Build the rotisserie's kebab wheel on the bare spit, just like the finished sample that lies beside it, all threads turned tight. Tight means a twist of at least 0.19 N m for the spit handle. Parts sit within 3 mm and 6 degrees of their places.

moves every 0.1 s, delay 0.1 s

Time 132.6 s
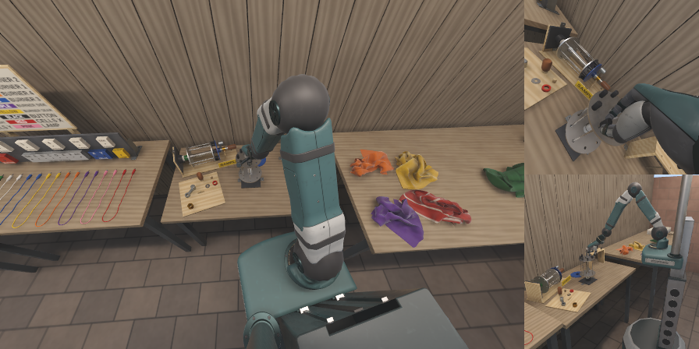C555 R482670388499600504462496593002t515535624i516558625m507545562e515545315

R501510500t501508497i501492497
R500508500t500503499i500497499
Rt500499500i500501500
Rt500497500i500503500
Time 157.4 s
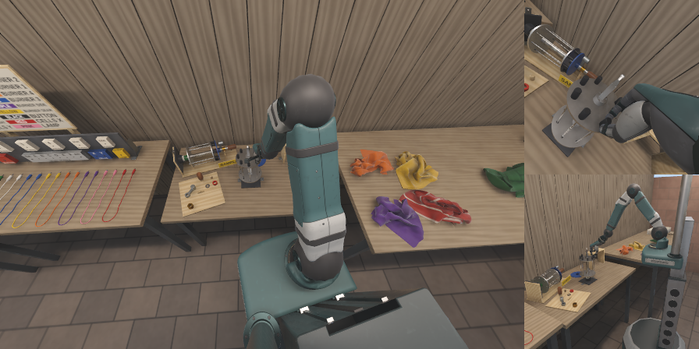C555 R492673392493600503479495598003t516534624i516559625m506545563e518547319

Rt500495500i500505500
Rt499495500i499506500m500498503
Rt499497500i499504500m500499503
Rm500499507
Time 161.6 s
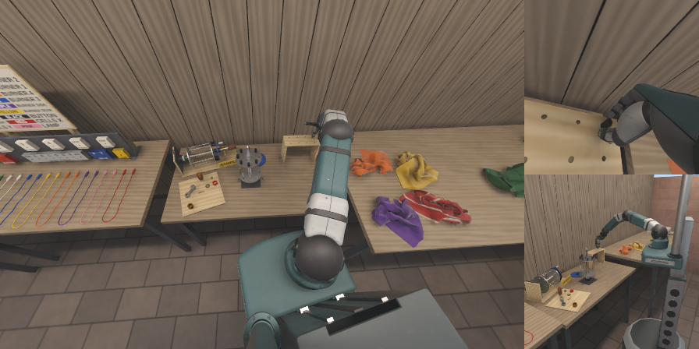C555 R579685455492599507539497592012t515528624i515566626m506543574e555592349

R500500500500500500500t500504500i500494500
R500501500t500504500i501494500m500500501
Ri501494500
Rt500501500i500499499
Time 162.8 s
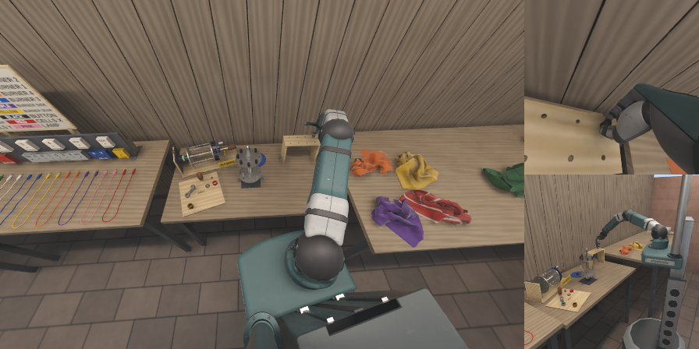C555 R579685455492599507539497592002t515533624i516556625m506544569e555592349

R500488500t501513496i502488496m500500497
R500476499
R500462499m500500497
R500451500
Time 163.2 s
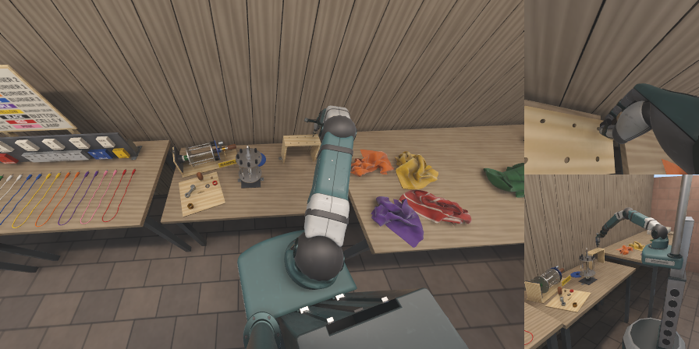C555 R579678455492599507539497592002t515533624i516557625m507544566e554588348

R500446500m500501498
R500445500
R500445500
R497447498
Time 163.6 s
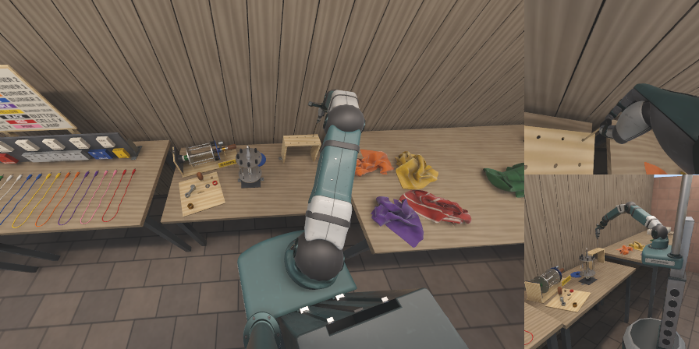C555 R579654455492599508539496592002t515533624i516557625m507545564e553577343

R485456490500498500500
R472467481500496500500
R462478475500495500500
R457487471500494500500
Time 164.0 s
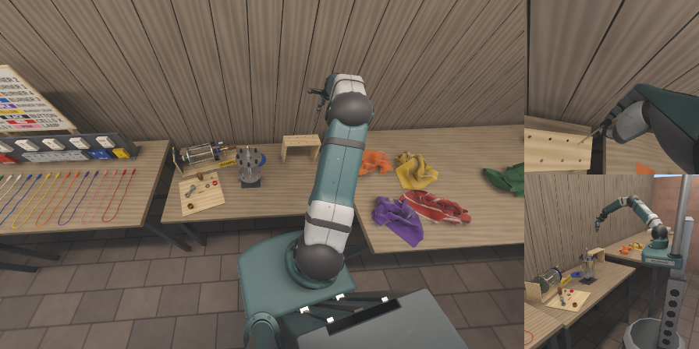C555 R571637449492599508536496593002t515533624i516557625m507545564e549564336

R455492470499494500500
R454493470499494500500
R453492470499493500500
R453492470499493500500
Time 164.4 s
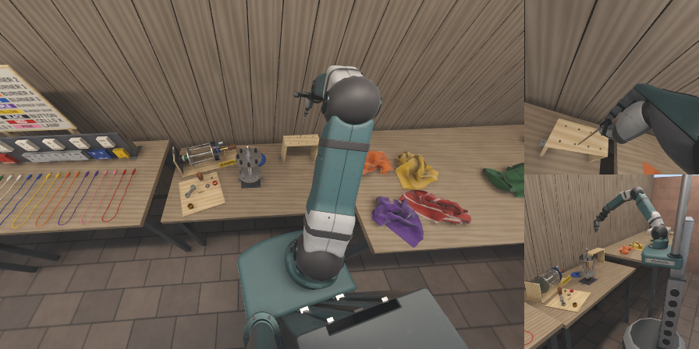C555 R552633436492599507527495596002t515533624i516557625m507545564e541550324

R453491469499492500500
R453491469499492500500
R453491470499492501500
R452491471499492501500
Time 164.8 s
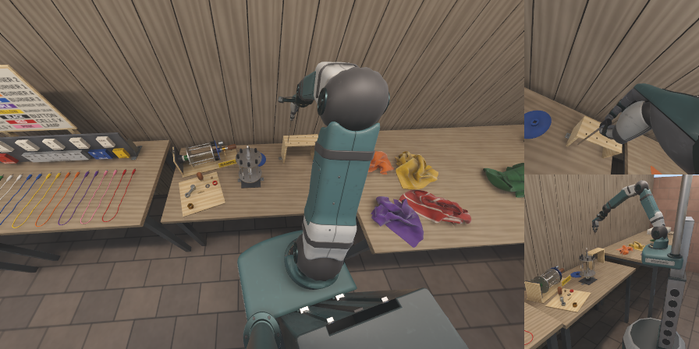C555 R532629422491599506515496599002t515533624i516557625m507545564e534541312

R452491471499491500500
R451493471500490500500
R450497473500490500500
R451501475499490500500
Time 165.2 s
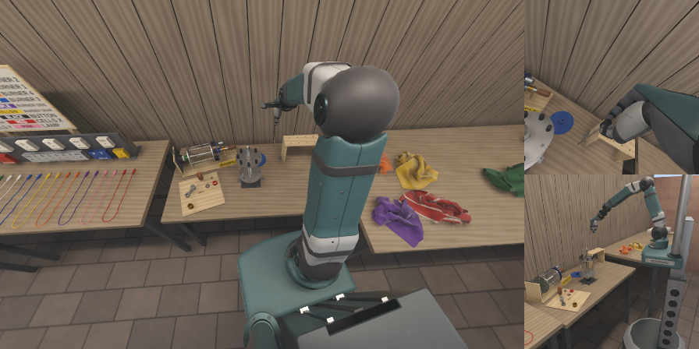C555 R512625410490599505501495600002t515533624i516557625m507545564e530536301

R458504481499491500500
R467505486499493501500
R480503492
R492501497500499501500
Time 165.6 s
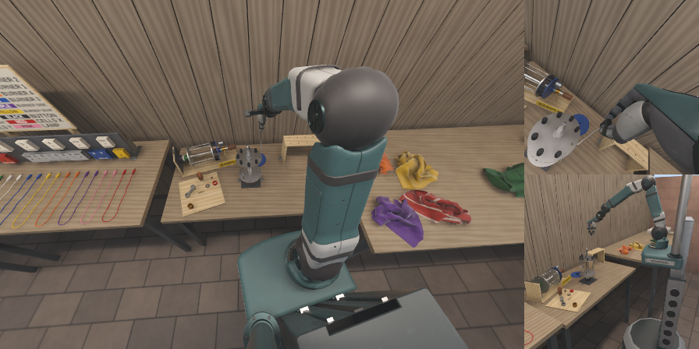C555 R497627402490599503489496599002t515533624i516557625m507545564e527535296

hold
hold
hold
hold
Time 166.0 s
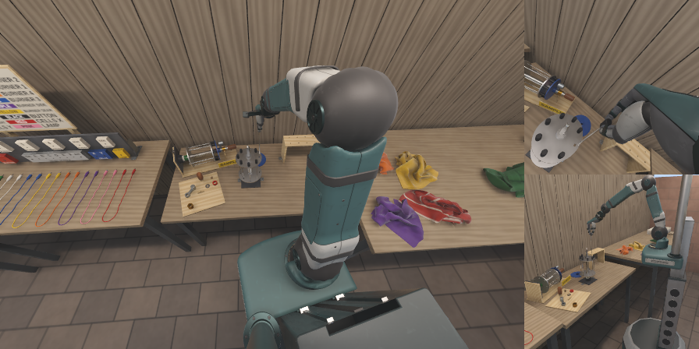C555 R496627401489599503489496599002t515533624i516557625m507545564e526534296

R499506502
R498513503
R498515503
R499514502
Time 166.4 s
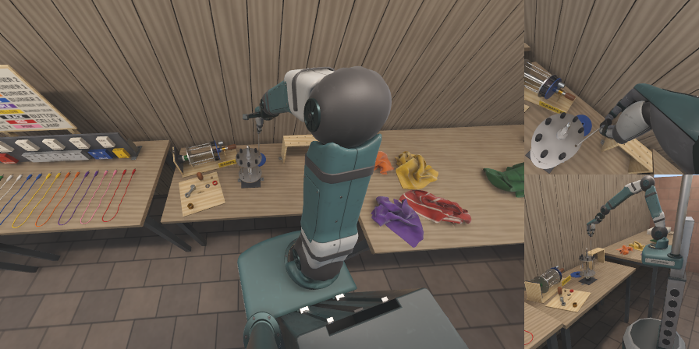C555 R495631402489599503489496599002t515533624i516557625m507545564e526535298

R500512501
R500510500
R500506500
hold
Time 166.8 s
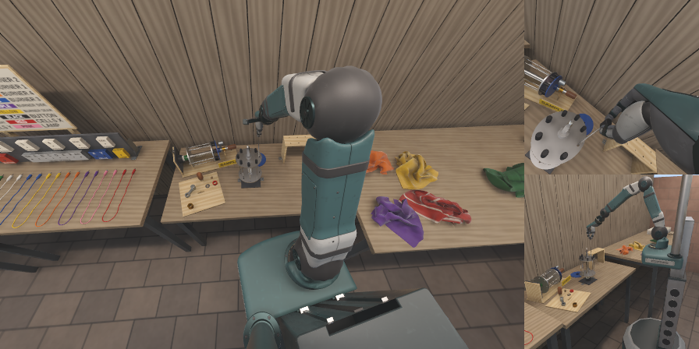C555 R495636403489599503489496599002t515533624i516557625m507545564e525536301

hold
R502510499499501500500
R502521499t502513496i502488496m500500499
R501532500
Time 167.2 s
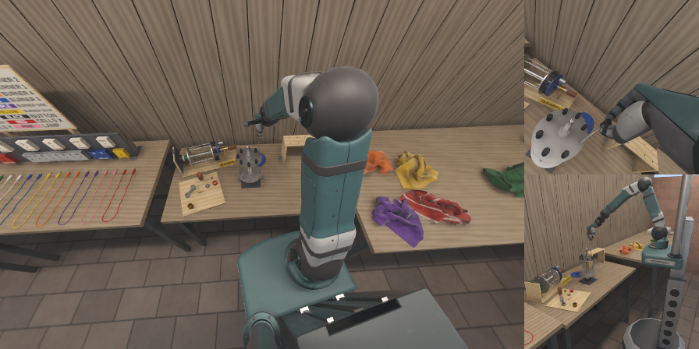C555 R495639403489599502490497599002t515533624i516557625m507545564e525537302

R500539500
R500541500
R500540500
R500533500
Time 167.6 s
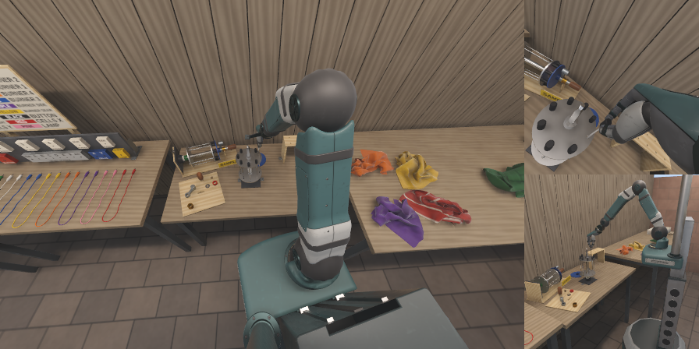C555 R495656402489599502490497599002t516533624i516557626m507545563e523541311

R500523500
R500512499
hold
hold
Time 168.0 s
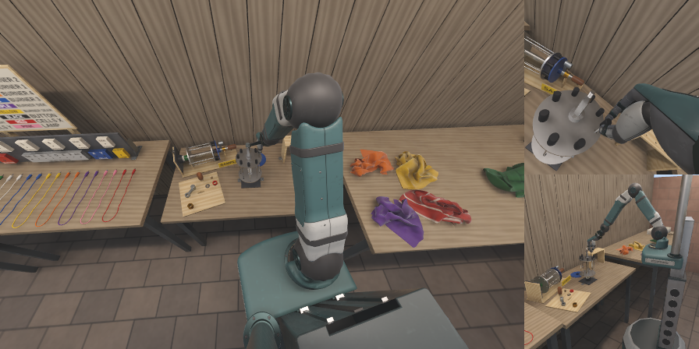C555 R495664402489599502490497599002t516533624i516557626m507545563e521546318

hold
R501501501501501501500
R501503501
R500507500501500500500
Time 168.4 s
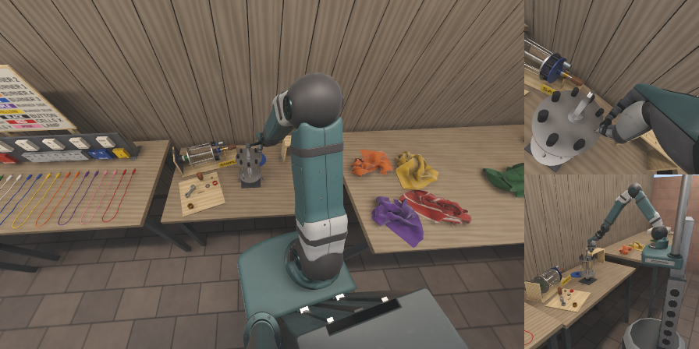C555 R495665403488599503491496599002t516533624i516557626m507545563e521546318

R500510500
R500512500
R500512501
R500507500
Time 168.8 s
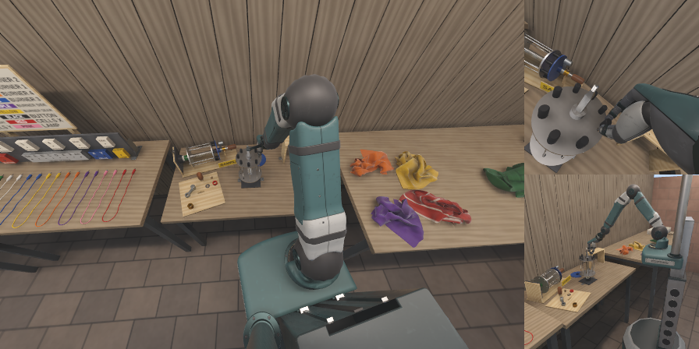C555 R495669403489599504490495599002t516533624i516557626m507545563e520548320

hold
R500500500
hold
hold
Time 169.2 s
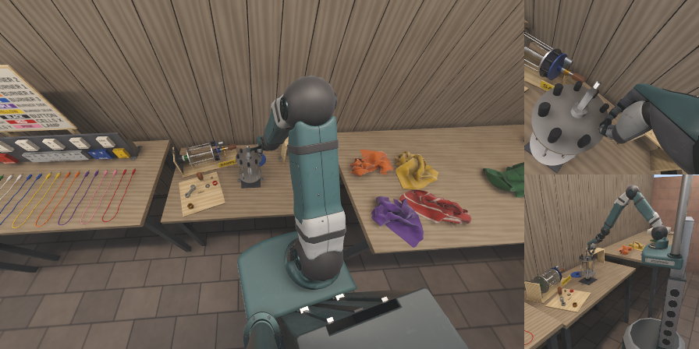C555 R495670403489599504490495599002t516533624i516557626m507545563e520549322

R500505500
R501509500t500510497i501491497
R500507500t500503499i500497499
Rt500499500i500501500
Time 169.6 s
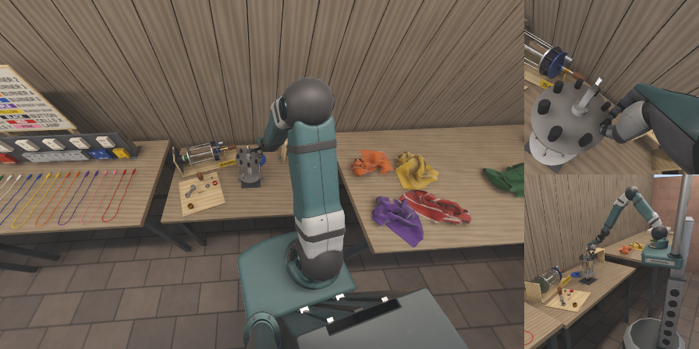C555 R495673403489599504490495599003t516533624i516557626m507545563e520550323

Rt500497500i500503500
Rt500495500i499505500
Rt500494500i499508499m500498503
Rt499498500i499506499m500499507
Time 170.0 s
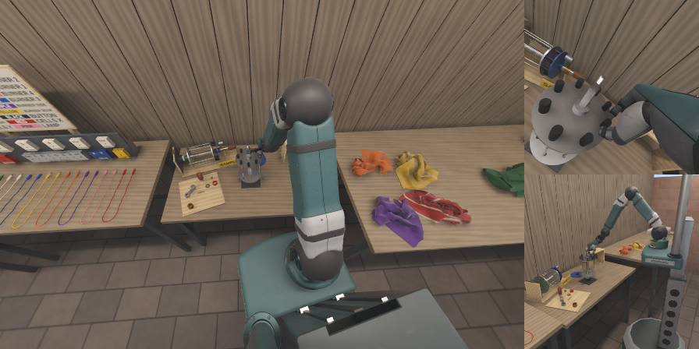C555 R495673403489599504490495599009t516529624i515561626m507545563e520550323

Ri500503500m500501506
Rm500500503
Rm500500502
Ri500499500m500500502
Rm499501503
Rm500500502
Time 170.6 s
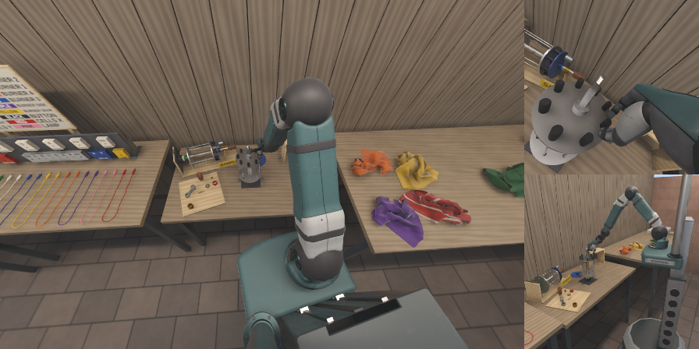C555 R495673403489599504490495599012t515528624i515566626m507544570e520550324

R500498500m500500502
R500489499m500500502
R500479496t500494500i500506500
R499474485500500501500t500490500i500510500
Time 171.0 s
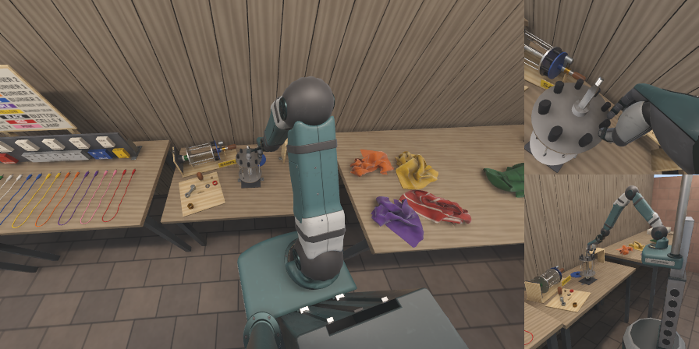C555 R495671403488599504490495599012t515528624i515566626m506544573e520549322

R497474472500501502500
R495479461500501503500
R491486455499500504500
R483496454499498504500
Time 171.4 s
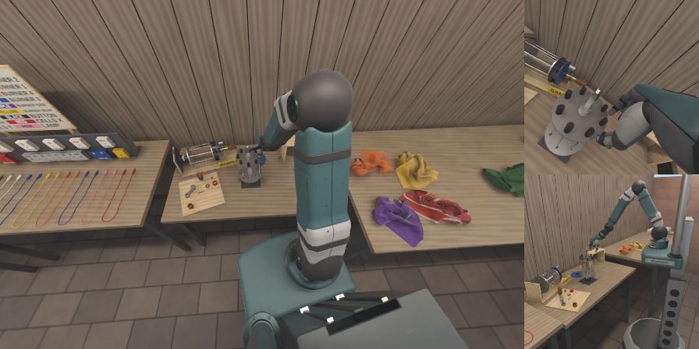C555 R494660392485599504491494599026t515519624i515575626m506544574e522540309

R476505458499496504500
R469514466499495504500
R464521474498494504500
R460527485498494504500
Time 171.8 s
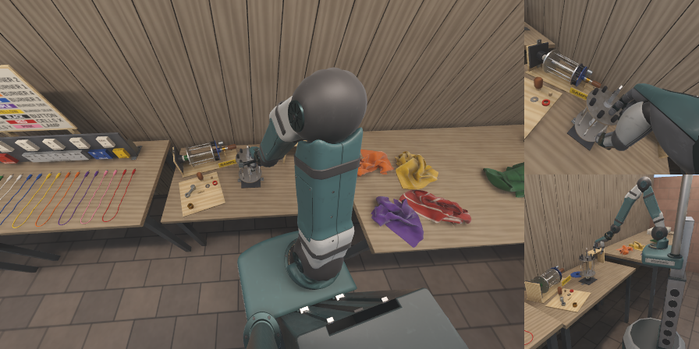C555 R485662374479598503487494599027t515518624i515575626m506544574e520537302

R458530494499495504500
R458531501498496504500
R458531507498497504500
R459531513499498504500
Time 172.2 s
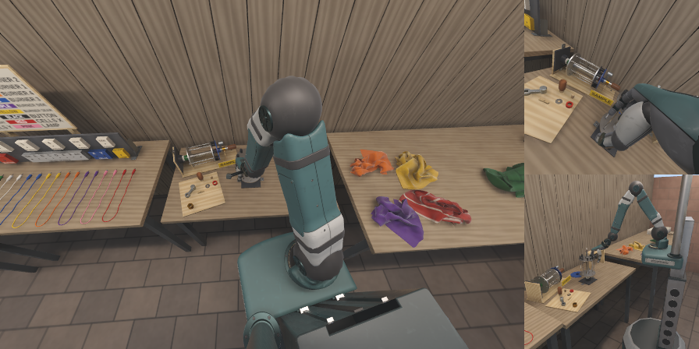C555 R468674370474597498479496598027t515518624i515575626m506544574e509545312

R461530516499500504500
R463530519499501505500
R464530521499501504500
R465530523499501504500
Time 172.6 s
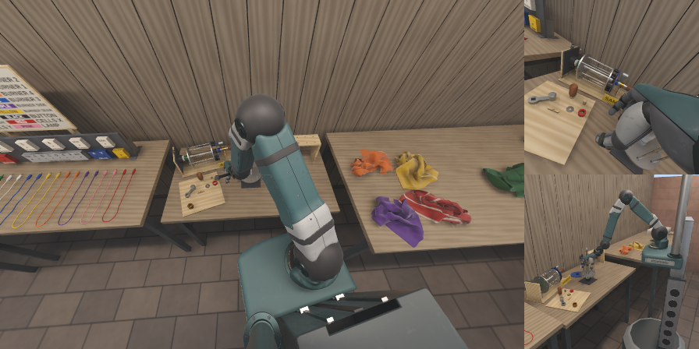C555 R450688377469595496478497598027t515518624i515575626m506544574e496559323

R466531524499502504500
R468531524498503504500
R470530524499503504500
R475525520500502504500
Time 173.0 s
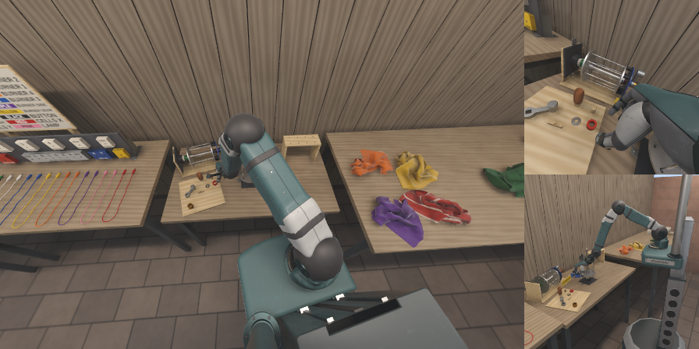C555 R435701386464593493481499598027t515518624i515575626m506544574e487575330

R482519516500502503500
R491510509
R498503504
R501500501
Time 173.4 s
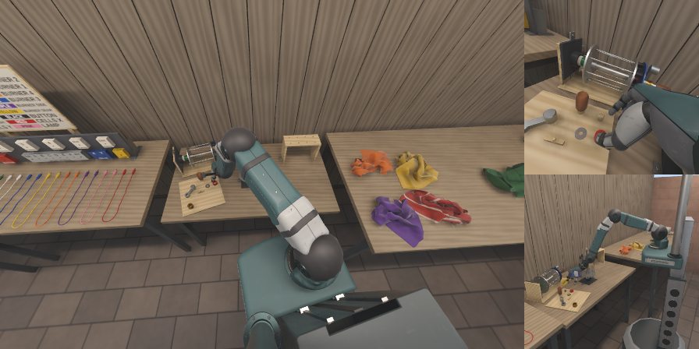C555 R427710393460591493483500599027t515518624i515575626m506544574e483587333

R501500501500500500500
hold
hold
R503508501
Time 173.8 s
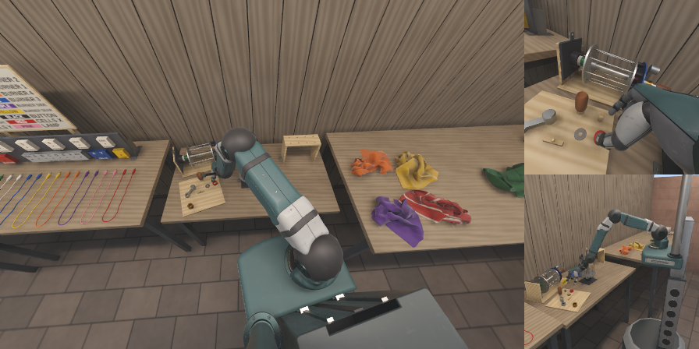C555 R427710393460591494483500599027t515518624i515575626m506544574e483587334

R505517501500501500500
R507523502
R508527502500501500500t500504500i500496500
R503525501
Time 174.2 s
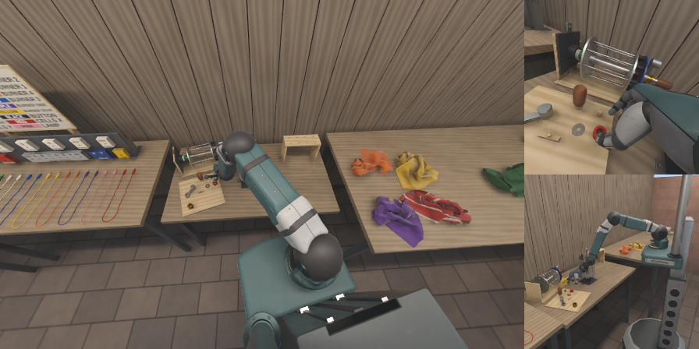C555 R429716394460592494484500599027t515518624i515575626m506544574e483592335

R496519500
R493513499500499500500t500503500i500496500
R494509499t500499500i500499500
R497505499t500500501
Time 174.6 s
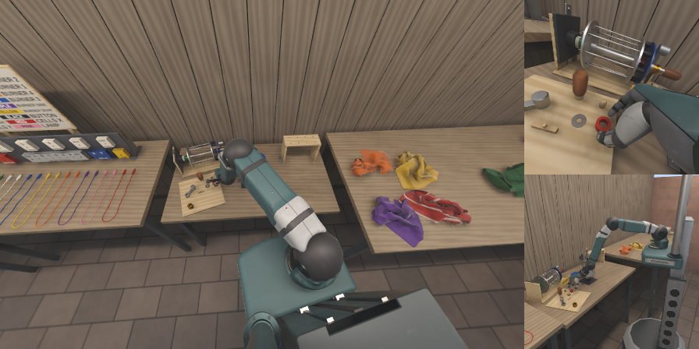C555 R428725394460591494484500599020t515522624i515571626m506544574e482600337

Rt500499500
Rt500501500
Rt500506500i500495500
R500500500500500500500t500505500
Rt500505500i500494500
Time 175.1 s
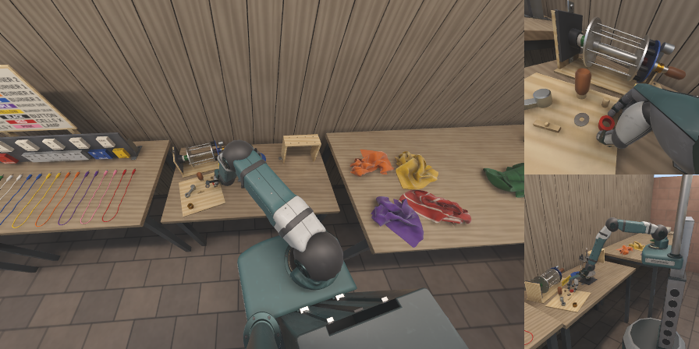C555 R427726393460591493484500599019t515523624i516570626m506544574e481602337

Rt500502499i500498499
Rt500506498i500494498m500500499
Rt500507498i500493498m500500497
hold
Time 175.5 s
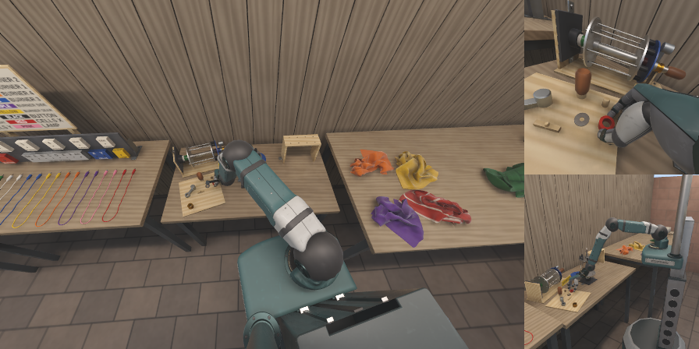C555 R427726393460591493484500599015t515526624i515567625m506544573e481602337

Ri501494499m500500497
Rm500500497
Rm500500497
hold
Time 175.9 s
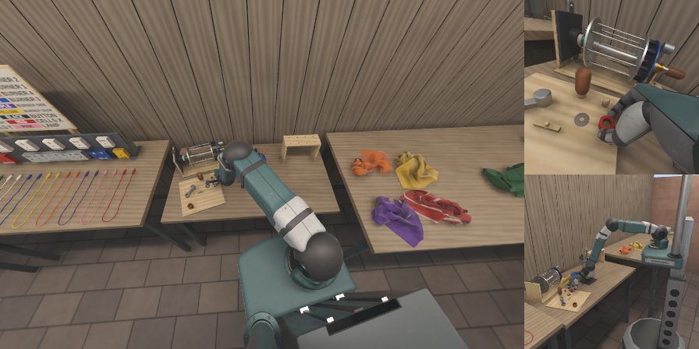C555 R427726393460591493484500599014t515526624i515567625m506544569e481602337

R500498500m500500497
R501488500
R502477500
R506467499t501506499m500500498
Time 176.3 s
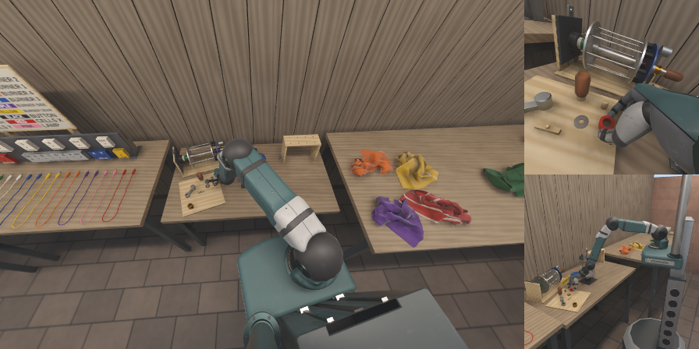C555 R427723393460591494484500599014t515526624i515567625m506544566e481600336

R510459498500501500500
R515453497500502500500
R518450497500502500500
R520451498499503500500
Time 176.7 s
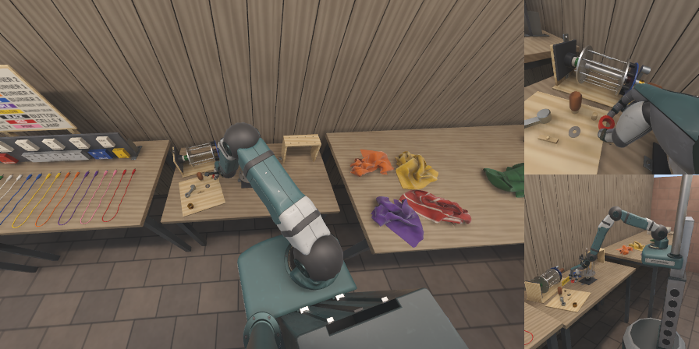C555 R433704393460591495486499599014t515526624i515567625m507544564e485583333

R522451499499503500500
R524452500499503499500
R525452501499504499500
R527453502500505500500
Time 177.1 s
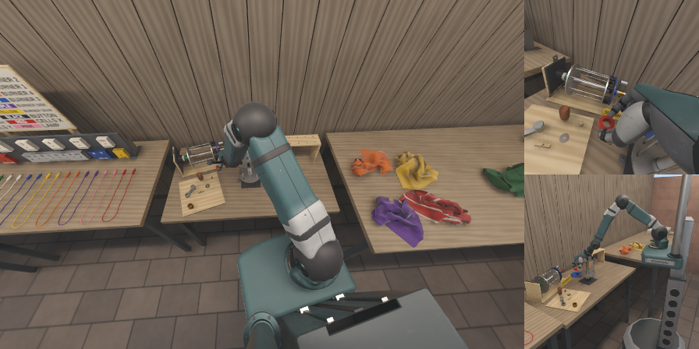C555 R442683392460591497491500600014t515526624i515567625m507544564e495564327

R528453503500505500500
R529454504499505499500
R531456505499505499500
R534458506500506500500
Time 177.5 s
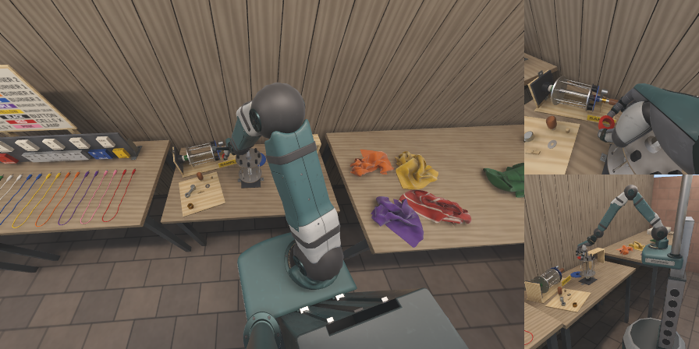C555 R455662394459591500499500600014t515526624i515567625m507544564e506550317

R536461508500507500500
R541470511500508500500
R543481514499509499500
R538493514499508499500
